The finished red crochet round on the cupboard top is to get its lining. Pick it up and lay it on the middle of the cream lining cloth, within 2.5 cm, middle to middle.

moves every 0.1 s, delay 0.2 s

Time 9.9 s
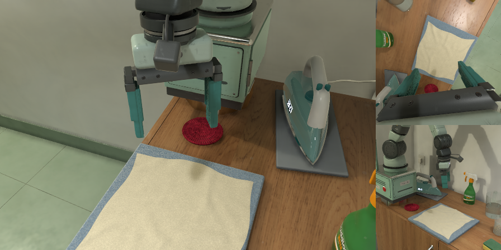C541 R497580338503599487402500480094e517461395

hold
R499505504502495500500
R496514510505488500500
R494523517507480499500
R492528523509472498500
R492530526510468496500
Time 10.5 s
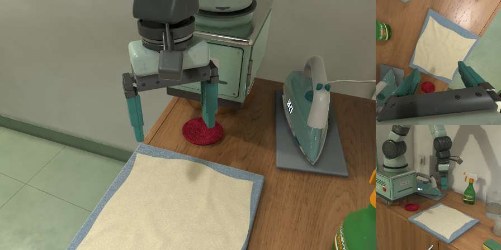C541 R496584341504600492405501469094e516462393

R493528526509468494500
R495526527507468491500
R496525528506467489500
R497523528505467487500e466516490
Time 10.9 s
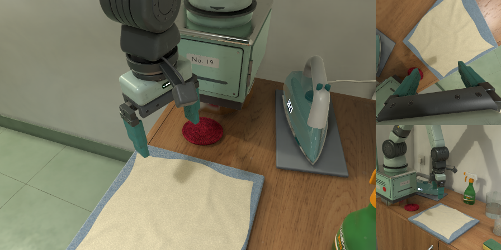C541 R493596351510599508428513432094e509467385

R499521527504469486500e466517492
R501522529502469484500e464519493
R504523531501469482500e463521493
R507522532500471480500e462524495
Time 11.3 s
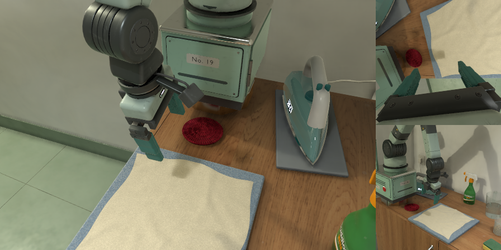C541 R492607365524594524477529407094e492476379

R509522533500472478500e460528496
R512523535499473476500e457532498
R516523537498475474500e456537500
R519521536497478474500e458538503
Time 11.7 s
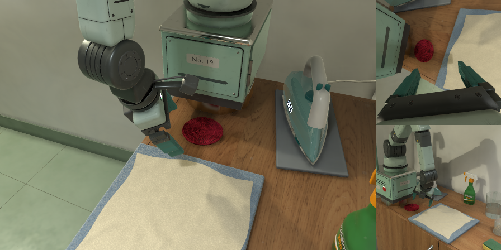C541 R495615377537586535520530407094e479484378

R520519534496481475500
R519515529496486478500
R517511523497490482500
R512507516498494488500
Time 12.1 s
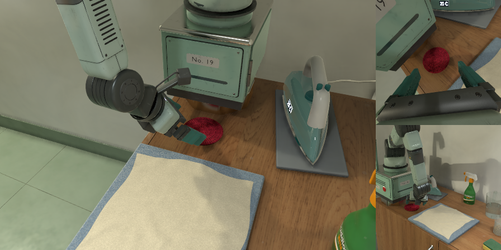C541 R502623392554571546555512417094e462500378

R507503509499497493500
R503501505
R501501502500499499500
R500500500
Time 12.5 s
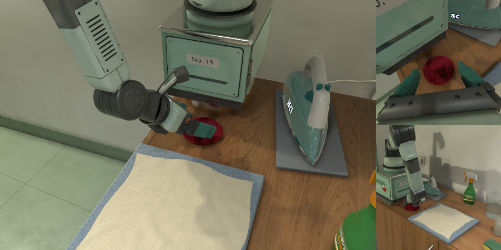C541 R507626398561563549563500422094e454510380

hold
hold
R503505503500499500500
R508512509500497500500
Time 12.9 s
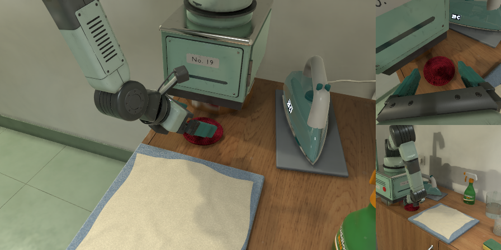C541 R507626398561563549563500422094e454510380

R511517513500495500500
R511517511500494501500
R508514508500495500500
R504511504
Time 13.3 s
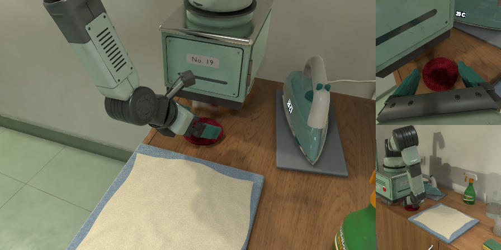C541 R510631402558563552567500426094e455515377

R501507502
R500504500
R500502500
hold
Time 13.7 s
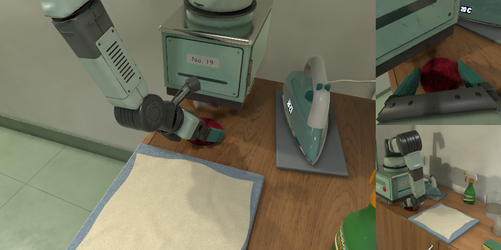C541 R512635403556562554569500428094e456520373

R500501500500500501490
R500501500500500501490
R500501500500500500490
R500501499500500500490
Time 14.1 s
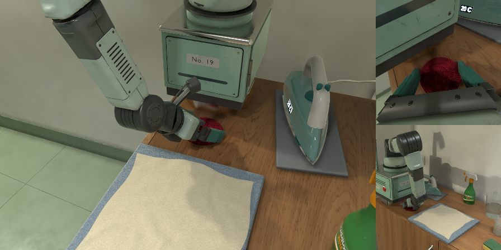C541 R512635403556563554569500428087e456520373

R500501499500500500490
R500501500499500500490
R500501500499500500490
R500501500500500501490
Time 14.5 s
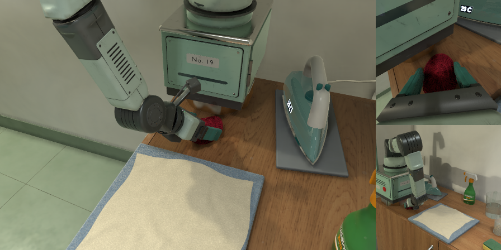C541 R512635403556562554569500428068e457520373

R500501499500500501490
R500501499500500500490
R500501500500500500490
R500501500500500500490
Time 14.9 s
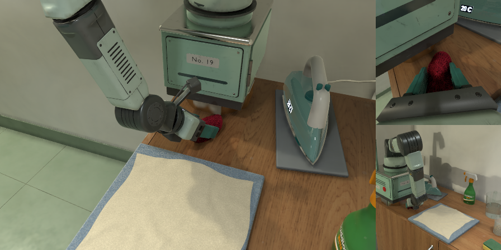C541 R512635403556563554569500428048e457520373

R500501500500500500490
R500501500500500500490
R499500500500500501490
R499500500500500501490
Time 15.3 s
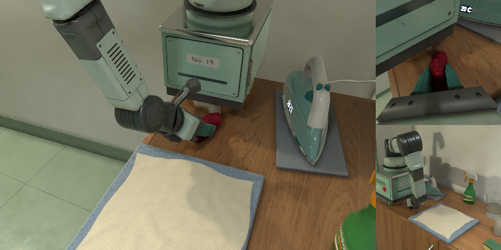C541 R512636403556562554570500428029e457520373

R500501500500500500490
R500501500500500500491
R500501500499500500492
R500501500499500501494
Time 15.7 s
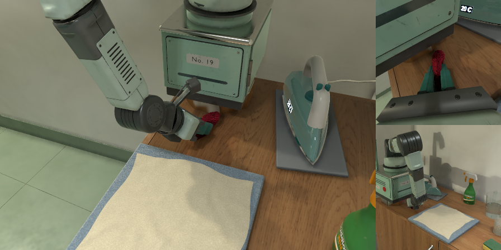C541 R512635403556562554570500428012e457520373

R500501500500500500494
R500500500500500500495
R499499499500500500495
R498495498
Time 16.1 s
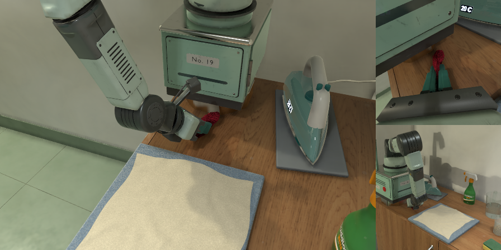C541 R512636403556562554570500428009e457520373

R496490495
R494484492500502500500e498483509
R493480488500504500500e496479514
R492478484500509500500e493479519
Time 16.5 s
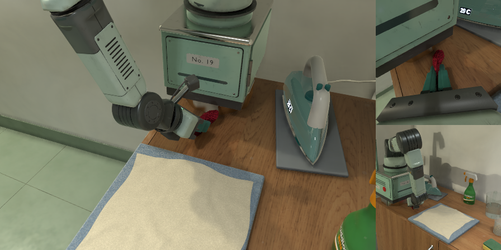C541 R510632401556563553569500428008e457516375

R492478479500513500500e491479523
R493482477500514500500
R495486478500513499500
R497491481500511499500
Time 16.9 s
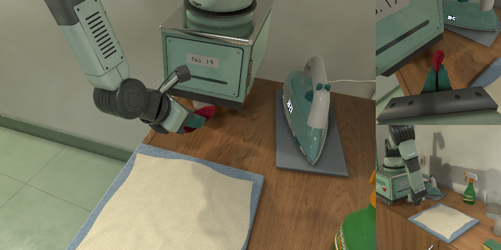C541 R507624395563563545559500419008e454509381

R499495486500507500500
R500498493500503500500
R500499497
hold
